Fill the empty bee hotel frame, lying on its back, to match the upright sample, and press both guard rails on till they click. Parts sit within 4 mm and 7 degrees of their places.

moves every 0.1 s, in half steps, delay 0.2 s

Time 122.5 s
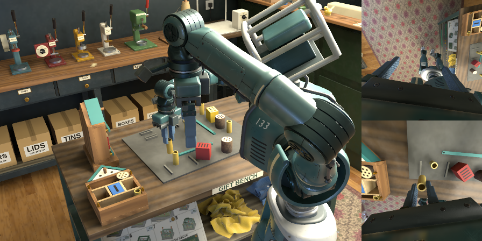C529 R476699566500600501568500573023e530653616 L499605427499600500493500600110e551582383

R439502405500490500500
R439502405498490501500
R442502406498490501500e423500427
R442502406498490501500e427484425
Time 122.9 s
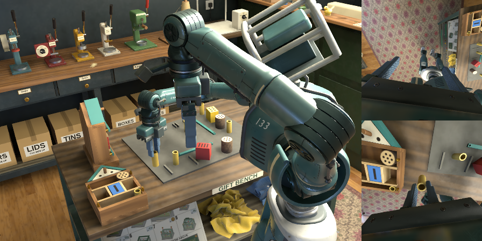C529 R463699546500600501563499578023e510661600 L499605427499600500493500600110e551582383

R442500406499490503500e435492419
R445502411499490503500
R456502430
R469502451500496500500
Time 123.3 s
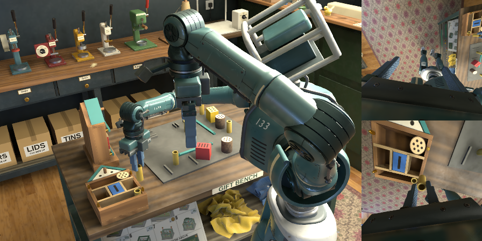C529 R450700526500600500556500583023e496659583 L499605427499600500493500600110e551582383

R483500475
hold
hold
hold
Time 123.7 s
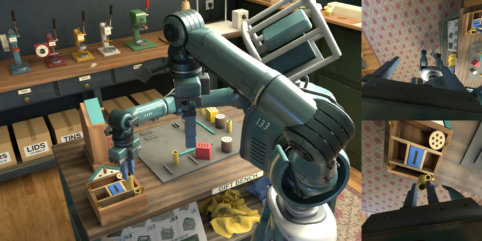C529 R446700519500600500555499584023e492659575 L499605427499600500493500600110e551582383

hold
hold
R501500502
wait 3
R499512498496500502500
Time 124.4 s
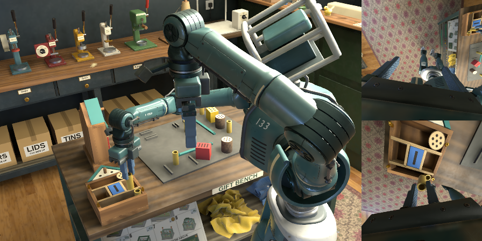C529 R446700519500600500555500583023e492659576 L499605427499600500493500600110e551582383

R497524495496500504500
R498528496
R499526498
R498520501
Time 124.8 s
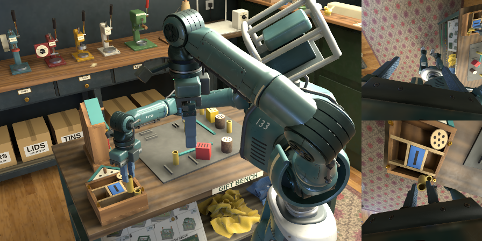C529 R446704519498600498555502583023e493661576 L499605427499600500493500600110e551582383

R496512502
R497512504
R500518500
R502530499
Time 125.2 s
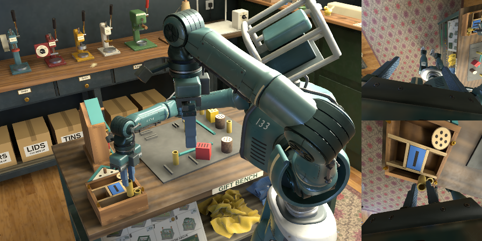C529 R445708519498600499555502583023e493662577 L499605427499600500493500600110e551582383

R504538498
R503540501
R500536500
R500522500
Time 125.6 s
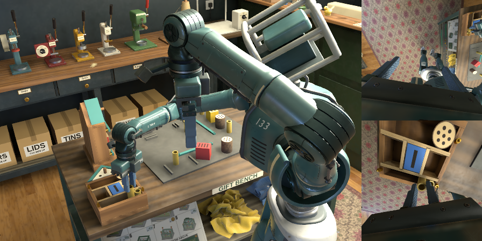C529 R446715519498600499555502584023e495665577 L499605427499600500493500600110e551582383

hold
R500500500
hold
R500500500500500500510
R500500500500500500508
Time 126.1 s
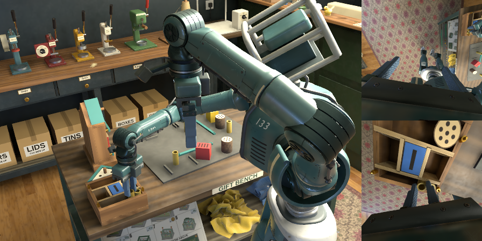C529 R446718519498600499555502584023e495667576 L499605427499600500493500600110e551582383

hold
hold
R500498500500500500523
R504480503
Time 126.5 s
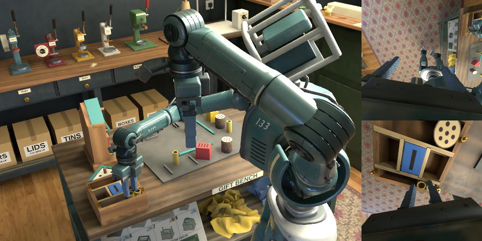C529 R446718519498600499555502584031e495667576 L499605427499600500493500600110e551582383

R511460513500498500500
R530460537500496500500
R553474561500492500500
R567490576499490498500
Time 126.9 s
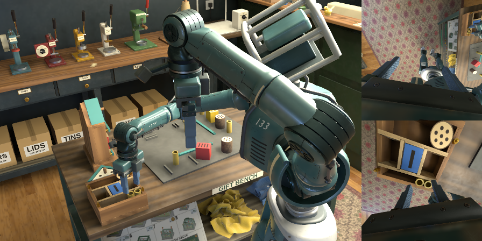C529 R449712523498600499554502584054e496664581 L499605427499600501493499600110e551582383

R570500581501490497500
R572504582501490497500
R573504584501490497500
R574506586499488498500
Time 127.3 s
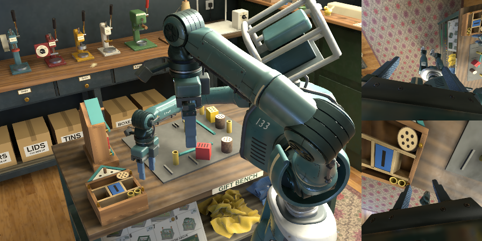C529 R466710542498600499546502589054e510662599 L499605427500600501493499600110e551582383

R574506586499488498500
R575506583502490499500
R574506581502490499500
R573506584501490497500
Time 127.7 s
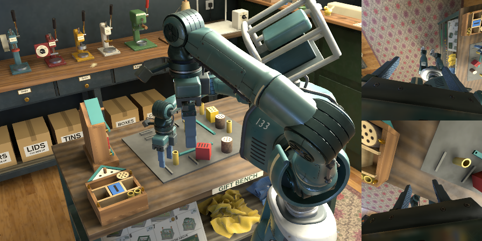C529 R482711560498600499539501592054e530655615 L499605427499600501493499600110e551582383

R573504584501490497500
R573504584499490498500
R573506584499490498500
R572506582500490500500
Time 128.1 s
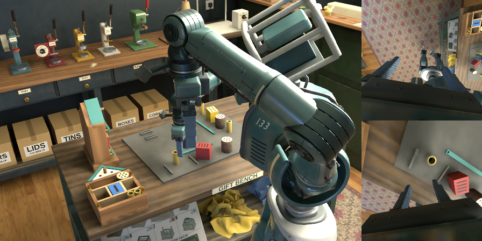C529 R498712579500600499531501595054e553639623 L499605427499600501493499600110e551582383

R568504578500490500500e588426488
R555502562502492499500e566448485
R538502544502494499500e543466487
R520502521
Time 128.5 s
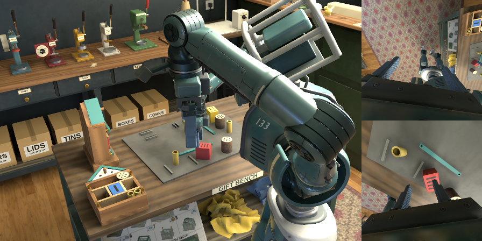C529 R511712593499600500525500597054e571623621 L499605427499600500493499600110e551582383

R504500509
R501500502500500500500
R500500500
R500504500
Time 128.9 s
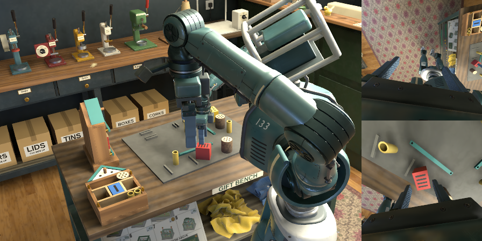C529 R513713596500600500523500597054e574621620 L499605427499600500493500600110e551582383

R500518500
R500532500503500501500
R500538500
R500534500
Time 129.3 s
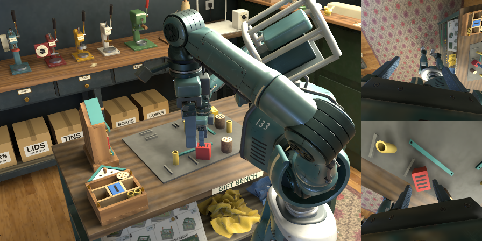C529 R513717596499600501523499597054e572622621 L499605427499600500493500600110e551582383

R500520500
hold
hold
R500498500500500500460
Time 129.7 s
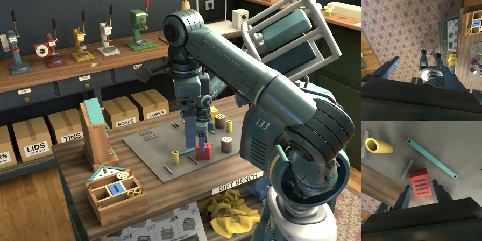C529 R514721596499600501523499597054e570624621 L499605427499600500493500600110e551582383

R500500500500500500460
R500500500500500500460
R500500500500500500460
R500496500500500500490
R500478500500500500490
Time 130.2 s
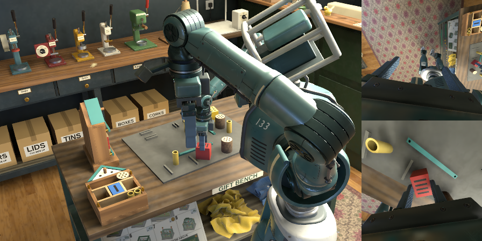C529 R514721596499600501523499597042e570624621 L499605427499600500493500600110e551582383

R497458499500500500490
R496438496
R488426490500502500500
R473426478499508498500
